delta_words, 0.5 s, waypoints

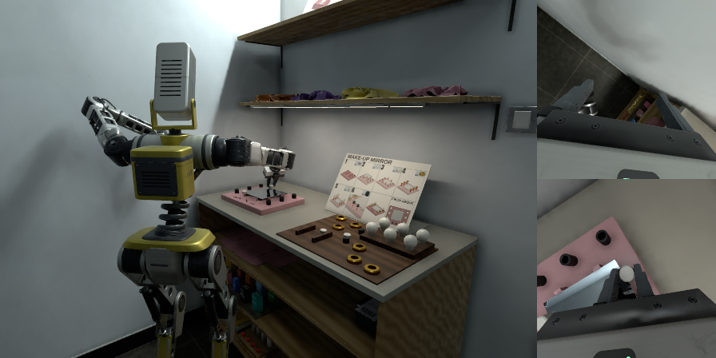R 11 426 1715, -17 85 49, 94 0 34, 26. L -566 325 1504, -30 94 16, 47 0 88, 110. Base. Camera 493, 0 22 97, 100 1 0

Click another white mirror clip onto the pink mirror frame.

R right 1 tipaway 0 open 15 L right 0 B500500500
